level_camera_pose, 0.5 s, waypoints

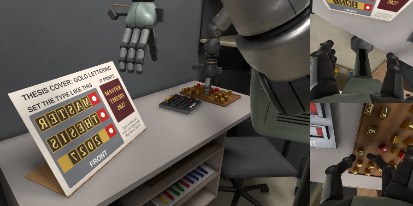R 285 411 1153, 3 100 6, 38 -7 92, 26, tips 0 -22 145, 23 102 129, 0 21 147, -23 100 131. L -28 137 619, 0 100 0, 38 0 92, 126, tips 0 76 145, 23 -74 147, 0 -74 147, -23 -74 147. Base. Camera 1316, 0 39 92, 100 -1 0
R571603538503600506538493592026t500500500i500500500m500500500r500500500 L493534405500600500538500592126t500500500i500500500m500500500r500500500 B500500500

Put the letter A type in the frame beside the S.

R572608538503600506536493593025r500502498
